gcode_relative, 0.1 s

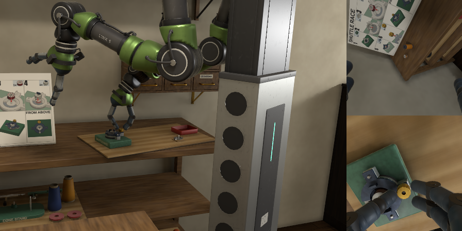R 520 -116 77, 0 0 -100, -56 -83 0, 17, tips 0 -18 146, 12 17 147, -12 17 147. L 451 300 310, 77 0 -64, -64 0 -77, 126, tips 0 75 145, 12 -74 147, -12 -74 147. Base. Camera -605 1052 512, 58 -78 -23, -80 -60 5

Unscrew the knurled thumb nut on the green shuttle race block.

T1 G91 G1 X0.0 Y0.0 Z0.0 A0.0 B0.0 C0.0 S16.3
T1 M100 (thumb) 0.0 2.6 0.0
T1 M100 (index) 0.0 -2.7 0.0
T1 M100 (middle) 0.0 -2.7 0.0
